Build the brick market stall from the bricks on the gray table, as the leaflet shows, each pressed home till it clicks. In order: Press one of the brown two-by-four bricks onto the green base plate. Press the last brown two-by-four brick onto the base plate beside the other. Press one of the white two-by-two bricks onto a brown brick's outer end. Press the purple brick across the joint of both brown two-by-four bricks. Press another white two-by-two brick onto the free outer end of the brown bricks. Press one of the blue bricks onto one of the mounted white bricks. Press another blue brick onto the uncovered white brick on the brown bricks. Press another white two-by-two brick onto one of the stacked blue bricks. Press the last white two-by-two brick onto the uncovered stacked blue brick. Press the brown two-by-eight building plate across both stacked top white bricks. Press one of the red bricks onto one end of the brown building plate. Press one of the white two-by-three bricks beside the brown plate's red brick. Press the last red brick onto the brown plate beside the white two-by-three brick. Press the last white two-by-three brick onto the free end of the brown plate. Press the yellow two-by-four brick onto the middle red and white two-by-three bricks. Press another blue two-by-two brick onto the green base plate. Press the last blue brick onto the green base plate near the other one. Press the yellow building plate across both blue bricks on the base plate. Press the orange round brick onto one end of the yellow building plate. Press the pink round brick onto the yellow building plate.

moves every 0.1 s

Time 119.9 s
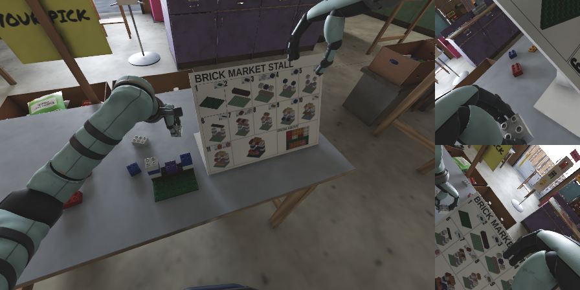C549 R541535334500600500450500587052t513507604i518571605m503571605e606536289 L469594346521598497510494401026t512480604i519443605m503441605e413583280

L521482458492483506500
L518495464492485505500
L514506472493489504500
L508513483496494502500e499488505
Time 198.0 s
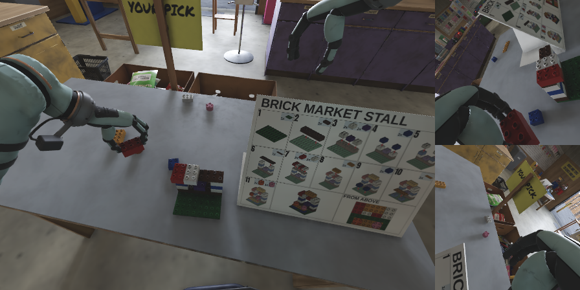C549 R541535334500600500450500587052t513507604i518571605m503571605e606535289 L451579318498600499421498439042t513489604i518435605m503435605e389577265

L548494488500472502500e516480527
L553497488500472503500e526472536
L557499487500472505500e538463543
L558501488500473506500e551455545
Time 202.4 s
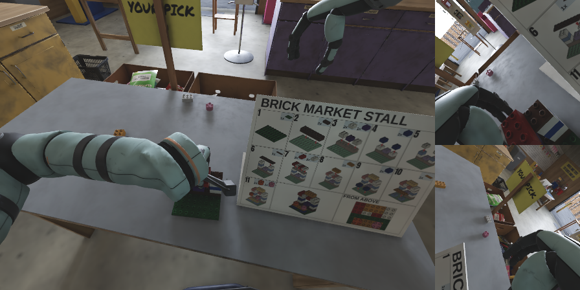C549 R541535334500600500450500587052t513507604i518571605m503571605e606535289 L492592307502600500492500400050t512493604i518431605m503431605e416559290

L490479506500504500500t500509500i500489500m500488500
L478477513500508500500m500491500e475502489
L467479520500512500500t500504500e465512481
L459484526500514500500t500501500e462517475
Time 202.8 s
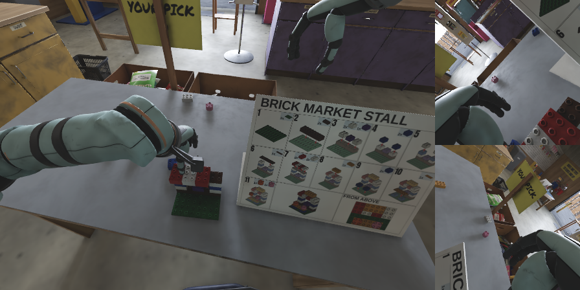C549 R541535334500600500450500587052t513507604i518571605m503571605e606535289 L481583314502600499478499403068t512501604i518421606m503421605e406558286

L456489528500515500500e465518473
L457493527501516501500e471517475
L460496526501515501500e479514478
L466497523501512500500e486511484
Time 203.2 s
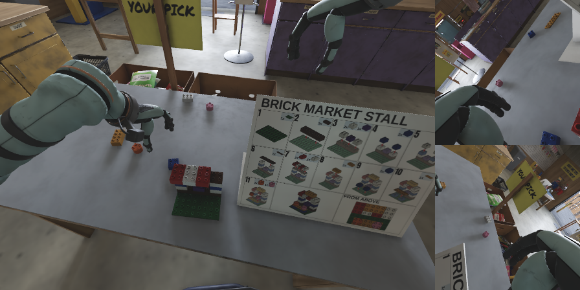C549 R541535334500600500450500587052t513507604i518571605m503571605e607535289 L465580325501600499458499409068t512501604i518421606m503421605e393565274

L473498517501510500500
L485499509
hold
hold
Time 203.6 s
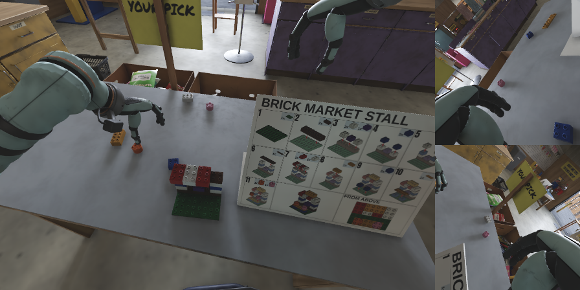C549 R541535334500600500450500587052t513507604i518571605m503571605e607535289 L457580330501600499450500413068t512501604i518421606m503421605e390566271

hold
hold
B500501499
L500499499 B503505492
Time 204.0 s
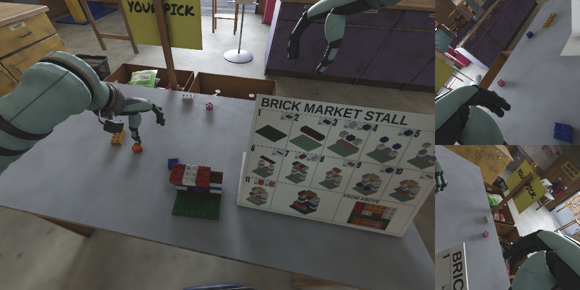C549 R541535334500600500450500587052t513507604i518571605m503571605e606535289 L457580330501600499450500413068t512501604i518421606m503421605e390566271

L500499499500501500500 B510513480
B517522466
L496501502 B524530454
B530536444
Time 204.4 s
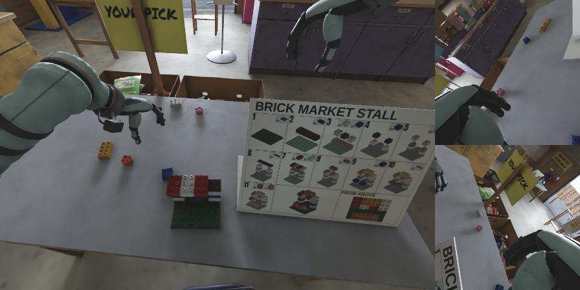C549 R541535334500600500450500587052t513507604i518571605m503571605e605536290 L457580331501600499450500414068t512501604i518421606m503421605e389567272

B534541435
B536544430
B537544429
B536543430
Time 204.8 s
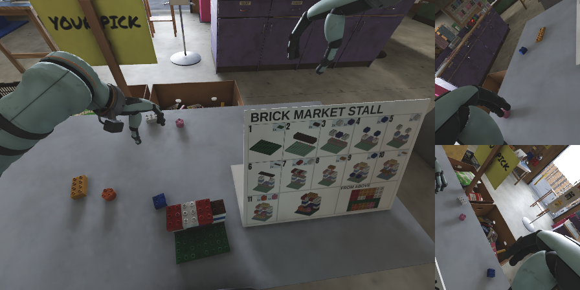C549 R541535334500600500450500587052t513507604i518571605m503571605e607535291 L457580330501600499450500414068t512501604i518421606m503421605e391566267

B534541435
B530537442
B525531452
B518523465
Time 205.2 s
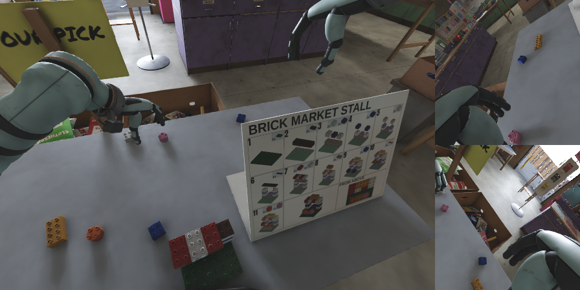C550 R541535334501600500450500587052t513507604i518571605m503571605e608535289 L458580330501600499450500414068t512501604i518421606m503421605e392566268

B511514478
hold
hold
hold
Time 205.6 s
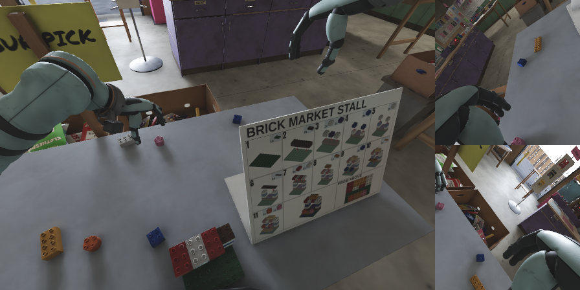C549 R541535333500600500450500587052t513507604i518571605m503571605e607535289 L457580330501600499450500414068t512501604i518421606m503421605e390566271

hold
hold
L488500507500503500500
L477501514500507500500
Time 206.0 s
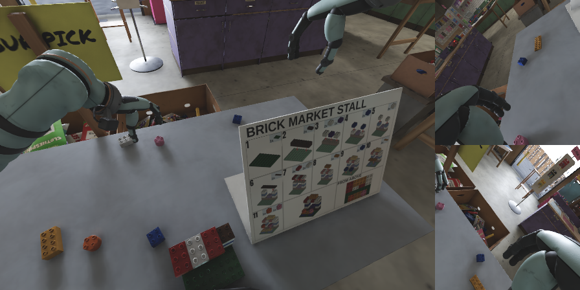C550 R541535334500600500450500587052t513507604i518571605m503571605e606535289 L454580332501600499447500415068t512501604i518421606m503421605e390567271

L468506519500511500500
L461512523501513500500
L459519525501514500500
L459524526501514500500e509515502
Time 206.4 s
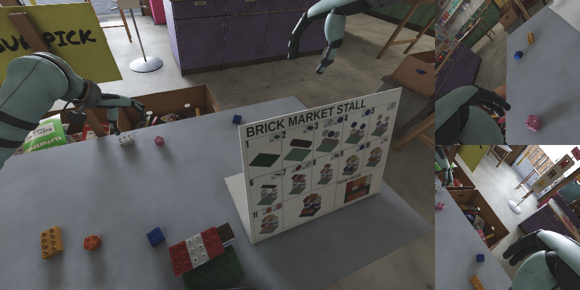C549 R541535334500600500450500587052t513507604i518571605m503571605e607535289 L437587343502600499430500428068t512501604i518421606m503421605e388571268

L461529524501513501500
L466533521501511501500
L472532517501509501500
L479530512501507501500
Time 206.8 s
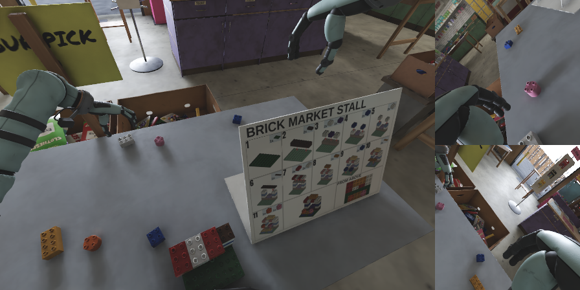C549 R541535334500600500450500587052t513507604i518571605m503571605e607535289 L422602352502600499420501440068t512501604i518421606m503421605e393576270

L487526507501504502500
L493519503
L497509500
L500501499
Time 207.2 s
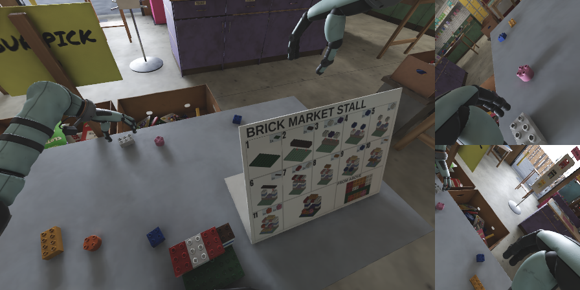C549 R541535334500600500450500587052t513507604i518571605m503571605e607535289 L419610354501600500418500442068t512501604i518421606m503421605e396578271

hold
L500498499500501500500
hold
hold
L501498499
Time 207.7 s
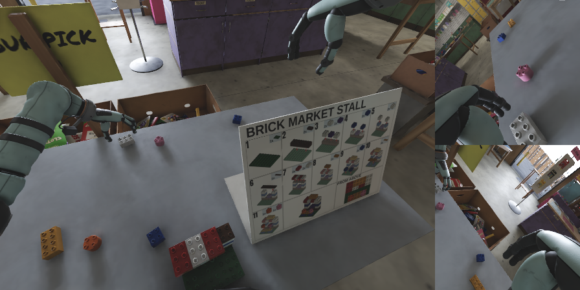C549 R541535334500600500450500587052t513507604i518571605m503571605e607535289 L419610354501600500418500443068t512501604i518421606m503421605e396578271

hold
L501498499
L502498499
hold
hold
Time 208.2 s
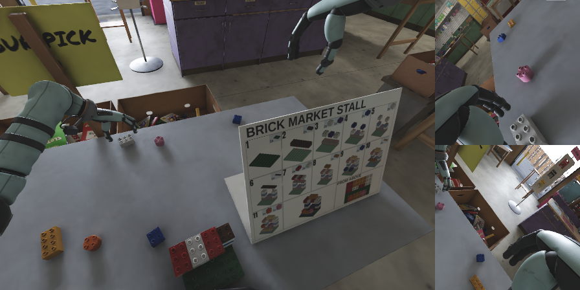C549 R541535334500600500450500587052t513507604i518571605m503571605e607535289 L420610354501600500418500443068t512501604i518421606m503421605e396578271

L500498499
hold
L500502499t500495500i500504500m501505500
L501510498
L501513498t500495500i500504500m500505500
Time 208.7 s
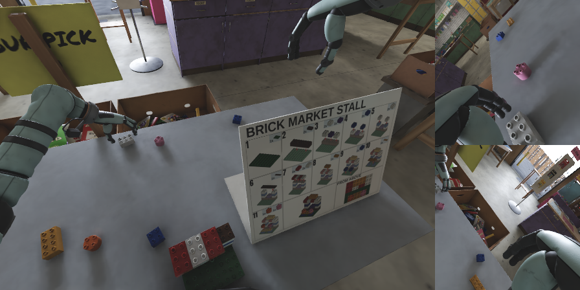C549 R541535334500600500450500587052t513507604i518571605m503571605e607535289 L420613354500600499418500443060t512497604i518425606m504425605e396579271

L501510499t500495500i500504500m500505500
L501505499t500495500i500504500m500505500
L500501498t500495500i500504500m500505500
Lt500495500i500504500m500505500
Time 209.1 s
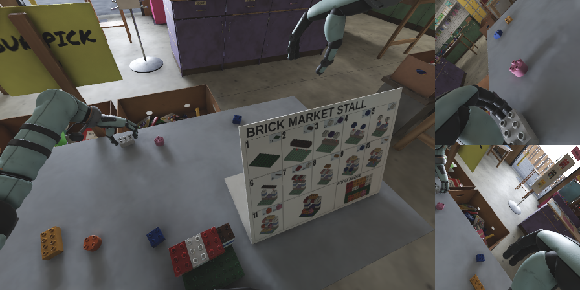C549 R541535334500600500450500587052t513507604i518571605m503571605e607535289 L420616354501600499418500443049t512492604i518429606m504431605e397581270

Lt500496500i500504500m500505500
Lt500496500i500505500m500505500
Lt500501500i500505500m500499500
Lt500499500i500501500m500501500
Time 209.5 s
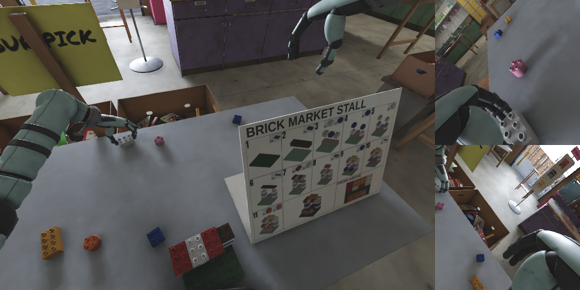C549 R541535334500600500450500587052t513507604i518571605m503571605e607535289 L420615354501600500418500443046t512492605i518434606m503433605e397581270

Lt501489499i500505499m500503499
Lt502477497i499512498m500507499
L501492498501499500500t502471494i499517497m500510498
L502480498
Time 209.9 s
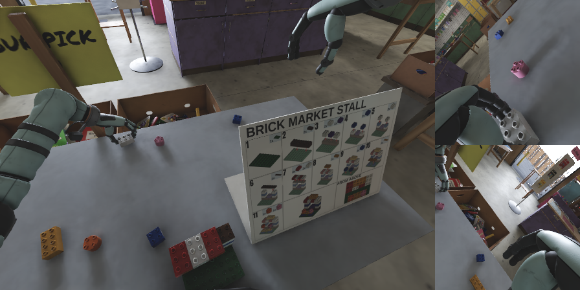C549 R541535334500600500450500587052t513507604i518571605m503571605e607535289 L420613353500600500418501442042t513488605i517434605m503434605e397580270

L506469493500495500500t502472493i500519496m500511497
L513461485500489501500
L524463479500485502500
L537472477500483502500
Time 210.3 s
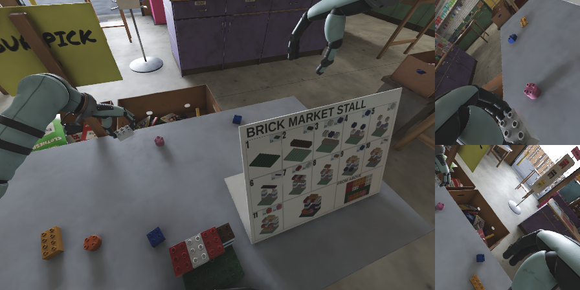C549 R541535334500600500450500587052t513507604i518571605m503571605e607535289 L428598347497600501430499428042t513488605i518434605m503434605e390577266

L546481480500485503500e501498503
L549488487499490504500e512498514
L546492494499495503500e518496520
L539493498499499503500e520496520
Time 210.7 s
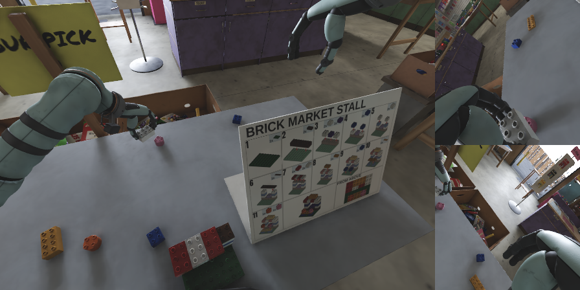C549 R541535334500600500450500587052t513507604i518571605m503571605e606535289 L448594343492600499440494420042t513488605i518434605m503434605e393575270

L527495499500501502500
L511497499
hold
hold
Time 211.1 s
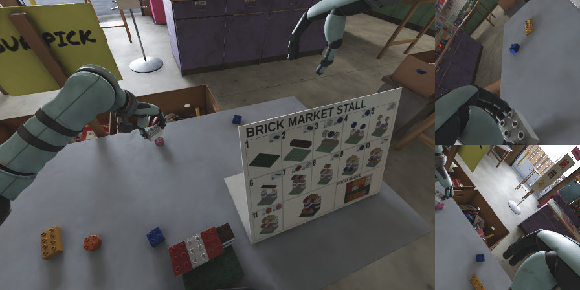C549 R541535334500600500450500587052t513507604i518571605m503571605e606535289 L453593343490600499440494420042t513488605i518434605m503434605e397574274

hold
hold
hold
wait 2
Lt501472493 B497498502
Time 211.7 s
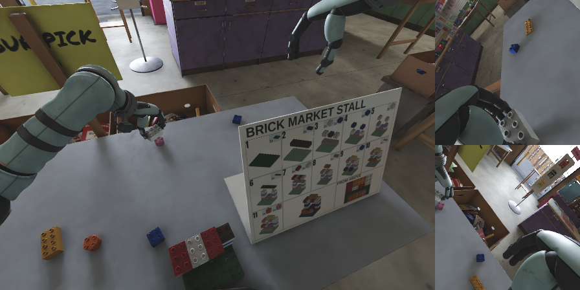C549 R541535334500600500450500587052t513507604i518571605m503571605e606535289 L453593343491600499440494420042t513488605i518434605m503434605e397574274

B490493509
B479485519
B469477529
L503495494 B461471536
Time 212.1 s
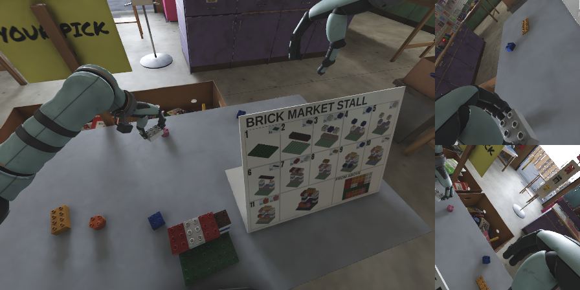C550 R542535333501600500450501587052t513507604i518571605m503571605e608535287 L453594342491600499440494420042t512488605i518434605m503434605e398574272

B455466541
B453464543
B454465543
B457468540
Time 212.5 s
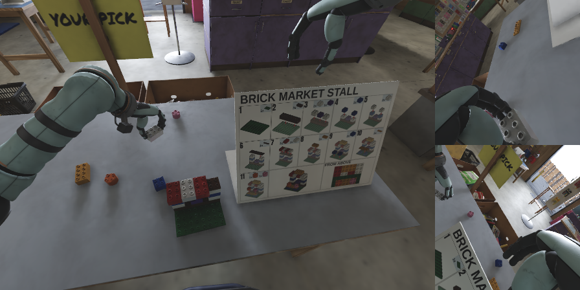C549 R541535334500600500450500587052t513507604i518571605m503571605e606536290 L452593343490600500440494420042t512488605i518434605m503434605e396574275

B462472535
B470478528
B480486518
B491494508
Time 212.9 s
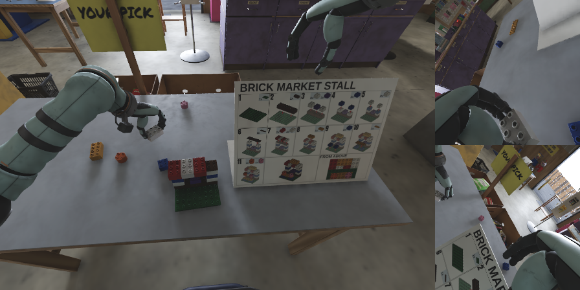C549 R541535335500600500450500587052t513507604i518571605m503571605e605536291 L452593344490600500440494420042t512488605i518434605m503434605e396575276

hold
hold
hold
hold
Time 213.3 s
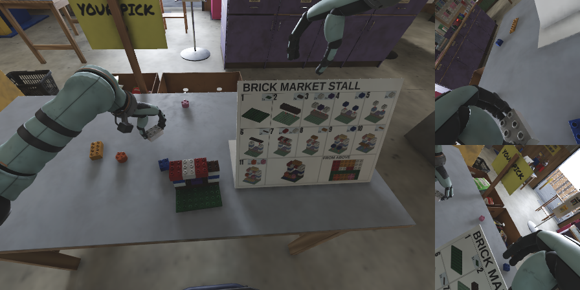C550 R541535334500600500450501587052t513507604i518571605m503571605e607535288 L453594343491600499440494420042t512488605i518434605m503434605e397574273

hold
hold
hold
R499499500
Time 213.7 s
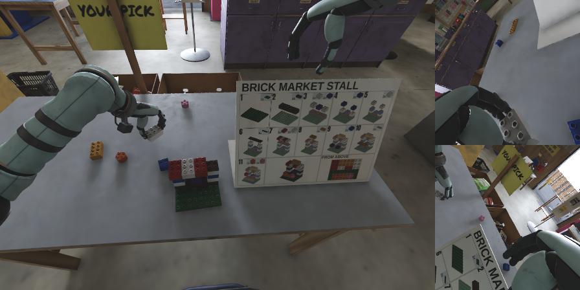C549 R541535334500600500450500587052t513507604i518571605m503571605e606535289 L453594343491600499440494420042t512488605i518434605m503434605e397574274

hold
L501497498
L511494495500495500500
L524491492500490501500
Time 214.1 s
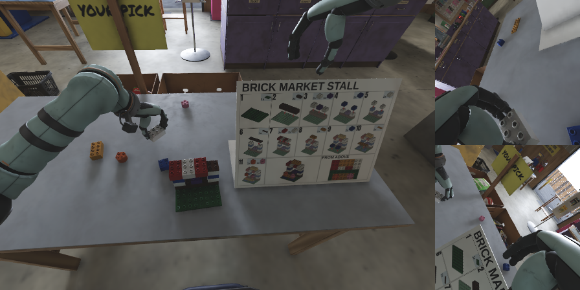C549 R541535334500600500450500587052t513507604i518571605m503571605e607535289 L455593342491600499442494418042t512488605i518434605m503434605e397574275

L537487487500485502500
L546484483500480503500
L551483480499477503500
L552484478498476502500
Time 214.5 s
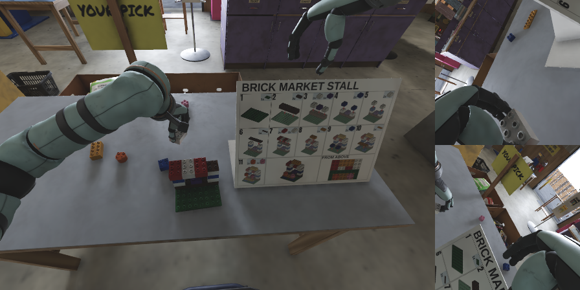C549 R541535334500600500450500587052t513507604i518571605m503571605e606535289 L477586335487599494473491404042t512488605i518434605m503434605e408565285

L551486474498475502500
L548490471498475502500
L541497471498478502500e545467515
L532505472498482501500
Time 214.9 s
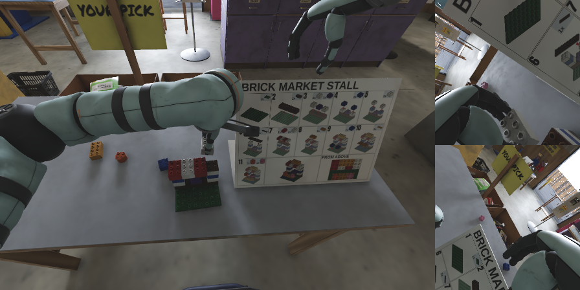C550 R541535334500600500450500587052t513507604i518571605m503571605e606535289 L496584323486598487508488401042t512488605i518434605m503434605e428548295

L520510477499489500500
L509511483500495500500
L503507489
L500502495
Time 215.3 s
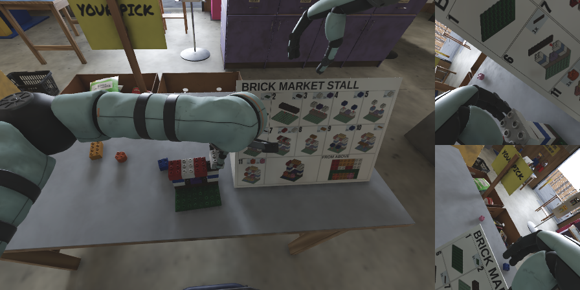C550 R541535334500600500450500587052t513507604i518571605m503571605e606535289 L501589316487598486515488402042t512488605i518434605m503434605e435544296

L499499499499500499500
hold
hold
L498499498
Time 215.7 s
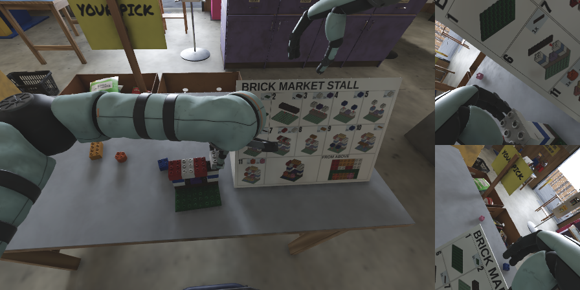C550 R541535334500600500450500587052t513507604i518571605m503571605e606535289 L501589317488598485515487402042t512488605i518434605m503434605e435544296

L496500497500499500500
L495500497
L495500498
L497501498
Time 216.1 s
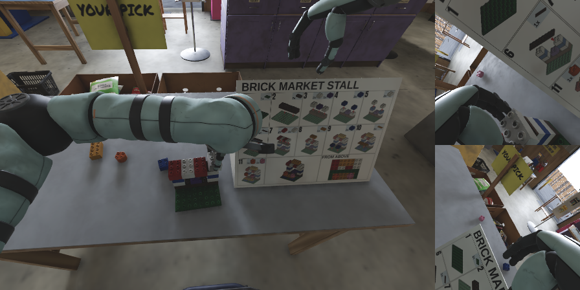C550 R541535334500600500450500587052t513507604i518571605m503571605e606535289 L499590316488598484516486402042t512488605i518434605m503434605e434544296

L498502499
L499502499
L499501499
L499500498
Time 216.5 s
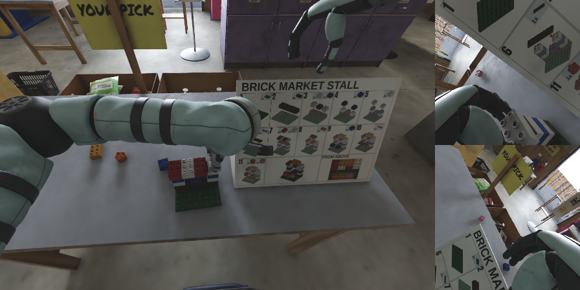C550 R541535334500600500450500587052t513507604i518571605m503571605e606535289 L499591316488598484516486402042t512488605i518434605m503434605e433545296

L498499497
L497499496
L497499496500500499500
L497499496503499496500e493510498
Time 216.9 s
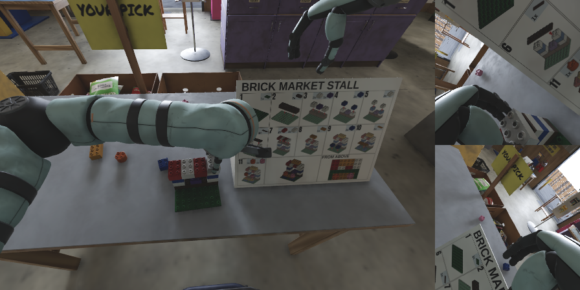C550 R541535334500600500450500587052t513507604i518571605m503571605e606535289 L498591315488598484516486402042t512488605i518434605m503434605e432545296

L497499495507499493500
L497500495510499491500
L496502496510499492500
L498503497506500495500
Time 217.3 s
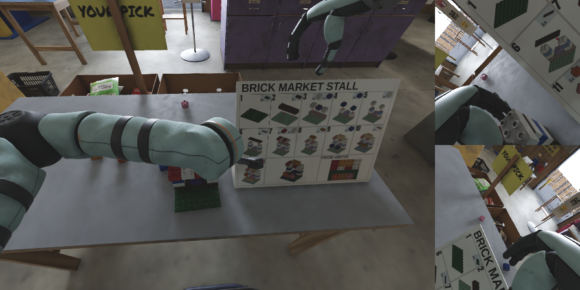C549 R541535334500600500450500587052t513507604i518571605m503571605e606536289 L498593314501600499516499401042t512488605i518434605m503434605e427551295

L499505498
L499507499
L499509499
L499507499
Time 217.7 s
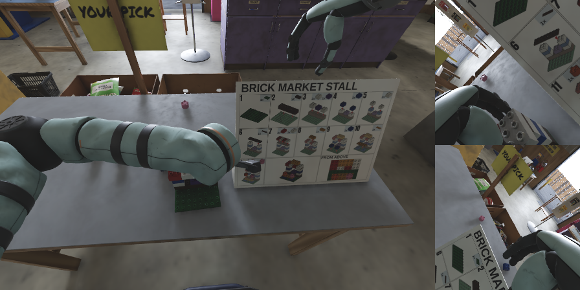C549 R541535334500600500450500587052t513507604i518571605m503571605e606536290 L498594315502600500516500401042t512489605i518435605m503434605e426553295

R499499500
hold
hold
L499501498t502477495i499514497m500508499
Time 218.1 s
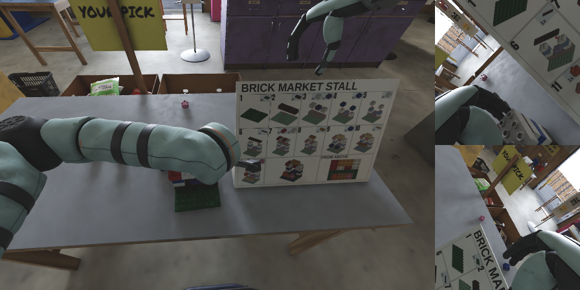C549 R541535334500600500450500587052t513507604i518571605m503571605e606536290 L498594315502600500516500401042t512489605i518435605m503434604e426553295

L499497498t501491499i500506499m500503500
L499497499t500501500i500499500m500500499
L499497498t500501500m500499500
Lt500501500i500498500m500498500
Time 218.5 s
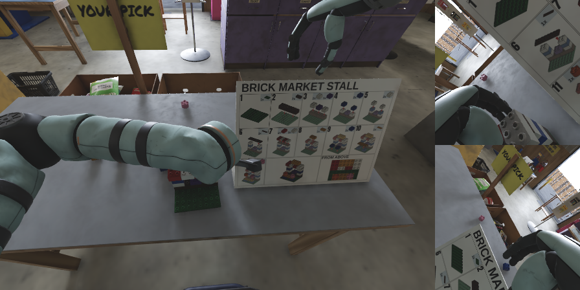C549 R541535334500600500450500587052t513507604i518571605m503571605e606536289 L498593314501600499516499401046t512491605i518433605m503433605e426552294

L498495499t500501500i500498500m500498500
L493485501500502500500t500505500i500495500m500495500
L485476503500506500500t501507500i500493500m500493500e481498496
L469478508500513500500t501505500e462513488
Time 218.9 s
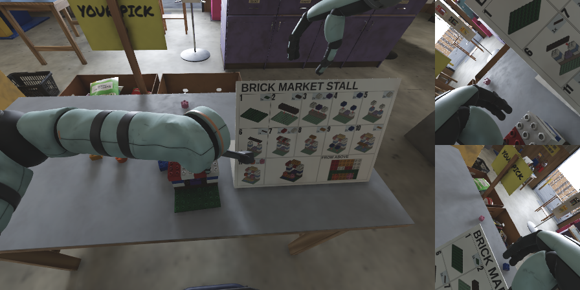C549 R541535334500600500450500587052t513507604i518571605m503571605e606535289 L493586315501600499509499400057t512497605i518427605m503427605e422550294

L453485513500518500500t501502500e445526477
L443492515500521500500e441532467
L440497516500523500500t500499500
L441500516501524500500
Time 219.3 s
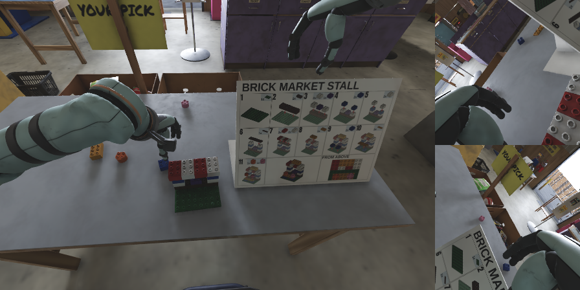C549 R541535334500600500450500587052t513507604i518571605m503571605e607535289 L469583322502600498476499403060t513497605i518425605m503425605e398561280

L442501517501523501500
L442502517501523501500e469515462
L442503516501523501500e478514468
L442506516501523501500e486511476
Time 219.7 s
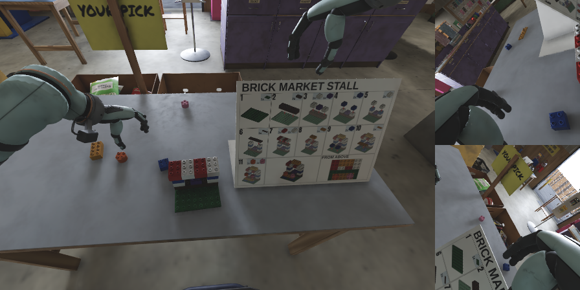C549 R541535334500600500450500587052t513507604i518571605m503571605e607535289 L442585330501600499443500418059t513497605i518425605m503425605e383568262

L443509516501523501500e492508485
L444512516501523501500e498507493
L445515516500523501500e504506502
L447520515500522501500
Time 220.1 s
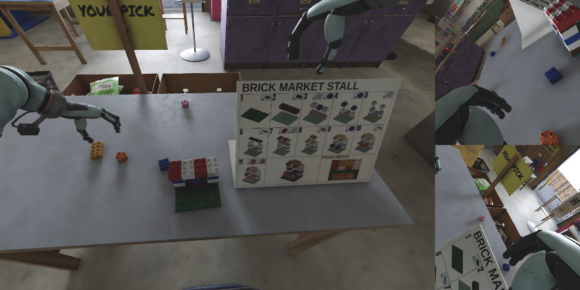C549 R541535334500600500450500587052t513507604i518571605m503571605e607535289 L417592337501600499418501442059t512497605i518425605m503425605e381571258

L451524514501520501500
L459527511501517502500
L469529509501514502500
L482527505500509502500
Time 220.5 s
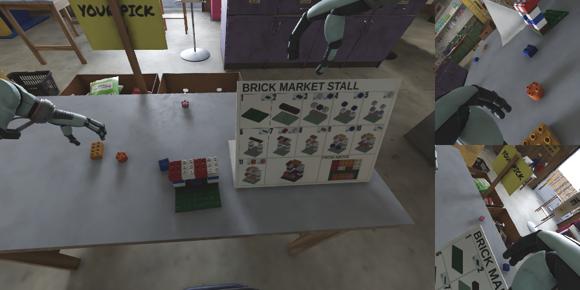C549 R541535334500600500450500587052t513507604i518571605m503571605e607535289 L400605342502600500407502463059t512497605i518425605m503425605e386572264

L492521502500504502500
L498511500
hold
hold
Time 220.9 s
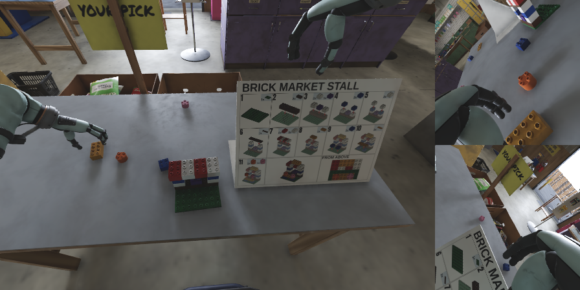C549 R541535334500600500450500587052t513507604i518571605m503571605e607535289 L399609342501600500406501465059t512497605i518425605m503425605e388574265

hold
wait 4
L501498498
hold
hold
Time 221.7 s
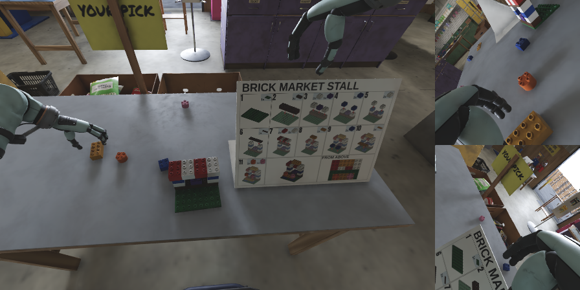C549 R541535334500600500450500587052t513507604i518571605m503571605e607535289 L399609342500600500406500465059t512497605i518425605m503425605e388574265

L500507499t500498500i500504500m500503501
L501514498t500495500i500506500m500505501
L501512498i500506500m500505500
L500507499t500496500i500505500m500505500
